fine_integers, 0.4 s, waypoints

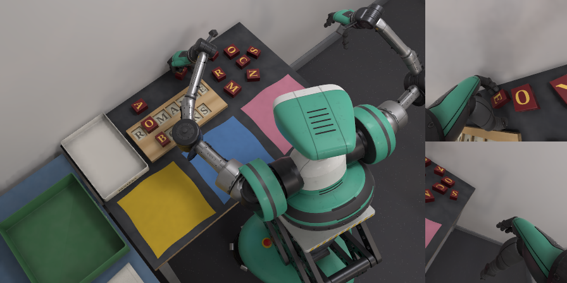R 495 -348 180, 0 0 -100, 100 0 0, 96, tips 15 -12 123, 21 106 124, 4 106 125, -13 107 122, -28 104 102. L 725 179 36, -6 8 -99, -81 -58 1, 64, tips 15 -7 124, 24 -86 125, 7 -86 126, -10 -40 66, -21 -39 60. Base. Camera -265 517 1520, 40 -18 -90, -47 -88 -4
49535,-34836,17953,-22211,-22212,9,9600,1493,-1202,12307,2112,10563,12425,394,10632,12533,-1255,10667,12163,-2816,10435,10224,72454,17877,3643,-27513,14187,1459,6397,1482,-707,12448,2396,-8578,12539,653,-8630,12561,-957,-3983,6629,-2145,-3878,5963,0,0,0

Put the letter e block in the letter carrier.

49534,-34822,17954,-22210,-22212,11,9600,1492,-1200,12307,2112,10562,12425,393,10631,12533,-1256,10666,12164,-2816,10434,10224,72489,17855,2433,-27505,14191,1455,6400,1491,-761,12450,2395,-8596,12539,651,-8649,12564,-960,-3976,6631,-2109,-3929,5922,5,-4,0
